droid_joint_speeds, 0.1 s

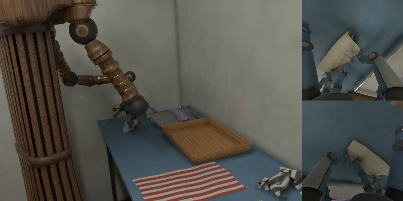R joints 32 29 -92 102 27 -93 22, 501 75 49, 9 9 -99, 72 68 13, 24, tips 0 -22 179, 146 0 157, 0 22 179, -144 0 159. L joints 55 42 -92 93 49 -88 -96, 620 188 50, -4 -13 -99, 69 71 -12, 24, tips 0 22 179, 146 0 157, 0 -22 179, -146 0 158. Torso joints 512. Base. Camera -579 -1548 725, 59 76 -26, 77 -63 -8

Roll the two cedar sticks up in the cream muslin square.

[0.29, 0.04, -0.06, 0.43, 0.15, -0.36, -0.01, 0.88, 0.000, 0.000, 0.000, 0.000, 0.000, 0.000, 0.000, 0.000, 0.000, 0.000, 0.000, 0.000, 0.02, 0.05, 0.09, 0.23, -0.02, -0.24, 0.34, 0.88, 0.000, 0.000, 0.000, 0.000, 0.000, 0.000, 0.000, 0.000, 0.000, 0.000, 0.000, 0.000, 0.000, 0.000, 0.000, 0.00]
